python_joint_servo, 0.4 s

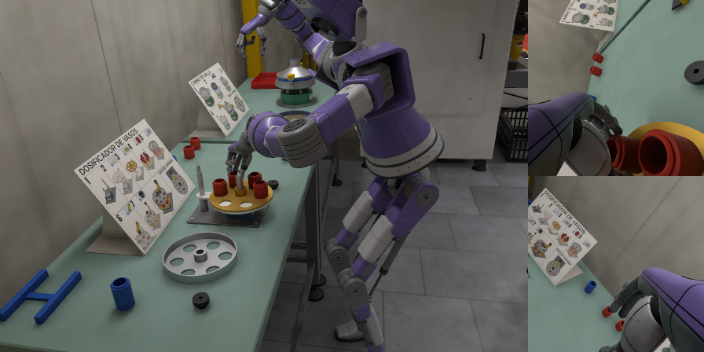R joints 148 90 -70 130 -80 102 -139, 327 -330 423, 0 0 -100, 100 -1 0, 46, tips 15 16 124, 23 77 126, 7 77 125, -10 41 66. L joints 101 44 -97 124 42 -48 11, 451 25 107, 38 9 -92, -24 97 0, 49, tips 15 -14 125, 24 -78 125, 6 -78 126, -10 -42 57. Torso joints 440. Base. Camera 476 1312 713, -8 -90 -43, -99 13 -8
right.servo_j([2.588, 1.579, -1.226, 2.270, -1.395, 1.788, -2.428])
right.gripper.move(0.046)
right.move_thumb(0.015, 0.016, 0.124)
right.move_index(0.023, 0.077, 0.126)
right.move_middle(0.007, 0.077, 0.125)
right.move_ring(-0.010, 0.041, 0.066)
left.servo_j([1.761, 0.770, -1.695, 2.166, 0.736, -0.840, 0.196])
left.gripper.move(0.049)
left.move_thumb(0.015, -0.014, 0.125)
left.move_index(0.024, -0.078, 0.125)
left.move_middle(0.006, -0.078, 0.126)
left.move_ring(-0.010, -0.042, 0.057)
torso.move(0.440)
base.move(0.000, 0.000, 0.000)

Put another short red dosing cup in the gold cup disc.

right.servo_j([2.547, 1.591, -1.258, 2.267, -1.456, 1.741, -2.411])
right.gripper.move(0.057)
right.move_thumb(0.015, 0.011, 0.124)
right.move_index(0.023, 0.083, 0.126)
right.move_middle(0.007, 0.083, 0.125)
left.servo_j([1.817, 0.778, -1.677, 2.194, 0.807, -0.868, 0.187])
left.gripper.move(0.051)
left.move_thumb(0.015, -0.013, 0.125)
left.move_index(0.024, -0.080, 0.125)
left.move_middle(0.006, -0.080, 0.126)
left.move_ring(-0.010, -0.041, 0.065)
